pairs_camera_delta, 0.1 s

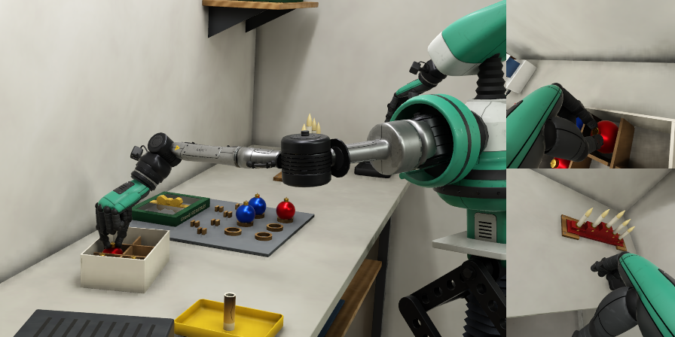R 433 -131 2242, -4 97 23, -65 -20 74, 96, tips 15 -12 123, 21 106 124, 4 106 125, -13 107 122, -28 104 102. L -295 153 1647, -8 98 20, 83 -5 55, 2, tips 15 -35 125, 16 -58 126, 7 -45 63, -10 -43 56, -22 -42 51. Base. Camera 609, 4 -97 -23

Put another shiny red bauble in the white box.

R: thumb thumb_x=+0 thumb_y=+0 thumb_z=+0 | L: position x=+0 y=+0 z=+0 grip=+2 thumb thumb_x=+0 thumb_y=+2 thumb_z=+0 index index_x=+0 index_y=-2 index_z=+0 middle middle_x=+0 middle_y=+0 middle_z=+0 ring ring_x=+0 ring_y=+1 ring_z=+1 little little_x=+0 little_y=+0 little_z=+0
